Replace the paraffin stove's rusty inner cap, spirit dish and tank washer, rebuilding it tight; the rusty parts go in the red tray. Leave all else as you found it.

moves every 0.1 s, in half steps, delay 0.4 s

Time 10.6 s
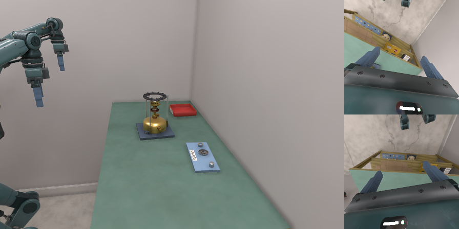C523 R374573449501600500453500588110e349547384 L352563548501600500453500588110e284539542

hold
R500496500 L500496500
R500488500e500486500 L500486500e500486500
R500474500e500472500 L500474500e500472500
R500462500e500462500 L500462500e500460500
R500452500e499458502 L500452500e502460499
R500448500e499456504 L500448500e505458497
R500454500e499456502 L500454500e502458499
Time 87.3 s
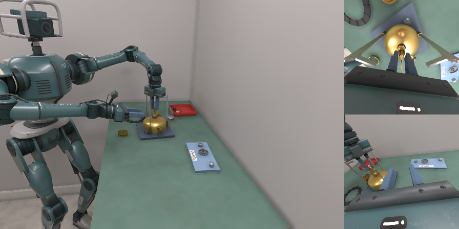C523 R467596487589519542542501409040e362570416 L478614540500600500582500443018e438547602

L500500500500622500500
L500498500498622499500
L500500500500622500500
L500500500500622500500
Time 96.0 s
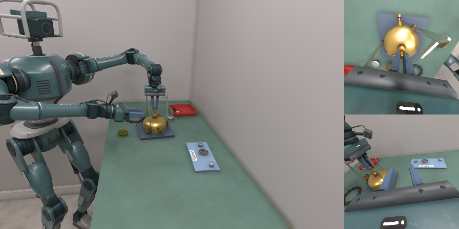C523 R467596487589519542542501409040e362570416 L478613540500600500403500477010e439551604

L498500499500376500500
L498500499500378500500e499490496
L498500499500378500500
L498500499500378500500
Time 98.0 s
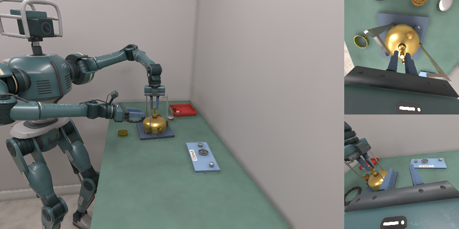C523 R467596487589519542542501409040e362570416 L477613539500600500600500499020e438546602

L500500500500622500500
L500500500500622500500
R500500500 L500500500500622500500
L500500500500620500500e499504502
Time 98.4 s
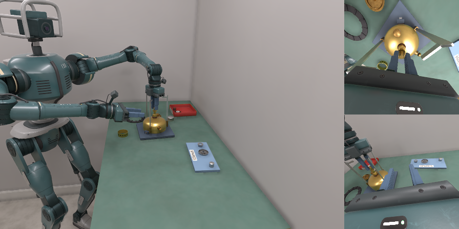C523 R467596487589519542542501409040e362570416 L477613540500600500561500421017e438548603

L499500502500622500500
L500500500500624500500
L500500500500622500500
L500500500500622500500e502506501
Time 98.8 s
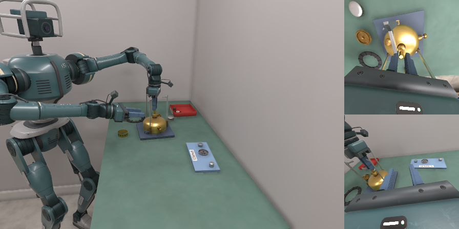C523 R467596487589519542542501409040e362570416 L478613540500600500476500403017e439550603

L500500500500622500500
L500500500500622500500
L500502500500622500500e499502502
L500500500499624502500
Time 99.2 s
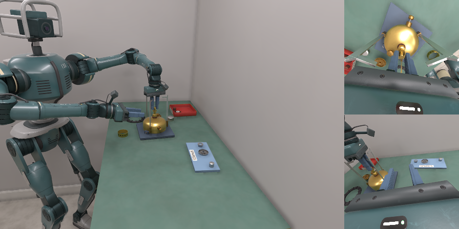C523 R467596487589519542542501409040e362570416 L477613540500600500409501458017e439552604

L500500500499624502500
L500500500500622500500
L500500500500622500500
L500500500500620500500e500500500
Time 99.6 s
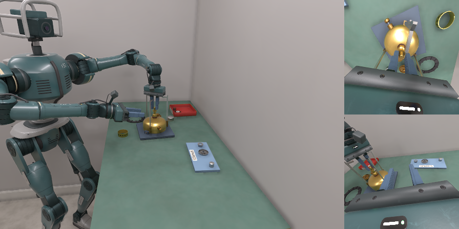C523 R467596487589519542542500409040e362570416 L477613540501600500410501544017e439553604

L502500501500606500483
L500500500500524500500
L500500500500434500500
L500500500500386500500
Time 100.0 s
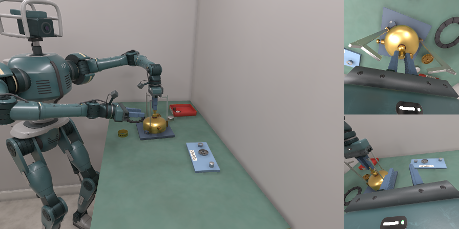C523 R467596487589519542542501409040e362570416 L477613540500600500478500598017e439554604

L500500500500378500500e498490499
L500500500500378500500
L500500500500378500500
L500500500500378500500
